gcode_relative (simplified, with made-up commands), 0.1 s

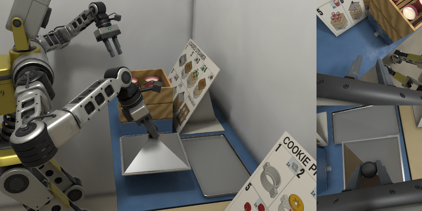R 361 -389 166, 46 -6 -88, -13 -99 0, 33. L 418 209 228, 23 -43 -87, -89 -46 -1, 34. Base. Camera 41 -1217 703, 34 83 -45, 93 -38 0

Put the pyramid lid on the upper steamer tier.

T1 G91 G1 X4.0 Y14.3 Z17.9 A0.0 B0.0 C0.0 S23.0
